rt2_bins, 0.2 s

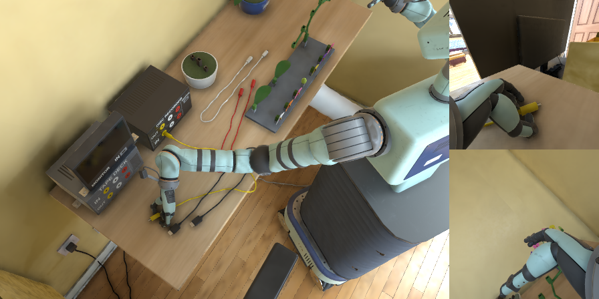R 489 -127 325, 7 99 12, 98 -9 19, 81, tips 13 -10 103, 18 89 104, 3 90 105. L 201 742 0, -8 64 -77, 99 13 0, 17, tips 14 -19 90, 14 -60 92, 5 -36 62. Base. Camera -211 701 1182, 41 -20 -89, -44 -90 0

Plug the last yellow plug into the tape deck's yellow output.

0 128 128 128 128 128 128 0 128 128 128 128 128 128 128 128 128 128 128 128 128 128 128 223 128 128 128 128 128 128 128 128 128 128 128 128
